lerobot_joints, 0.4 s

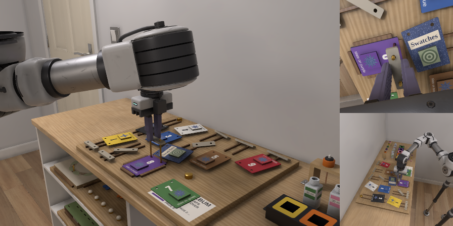R joints 64 101 -92 129 -83 81 -26, 616 0 101, 0 0 -100, 100 0 0, 17. Torso joints 645. Base. Camera 127 -674 448, 60 73 -32, 77 -64 -2
{"j1.pos": 64.2, "j2.pos": 101.5, "j3.pos": -92.3, "j4.pos": 128.6, "j5.pos": -82.5, "j6.pos": 81.3, "j7.pos": -26.4, "grip.pos": 15, "t1.pos": 645.5, "forward.pos": 0.0, "left.pos": 0.0, "turn_left.pos": 0.0}

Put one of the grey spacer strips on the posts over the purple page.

{"j1.pos": 64.0, "j2.pos": 100.8, "j3.pos": -93.8, "j4.pos": 128.6, "j5.pos": -83.9, "j6.pos": 80.5, "j7.pos": -26.1, "grip.pos": 0, "t1.pos": 645.5, "forward.pos": 0.0, "left.pos": -0.2, "turn_left.pos": 0.0}
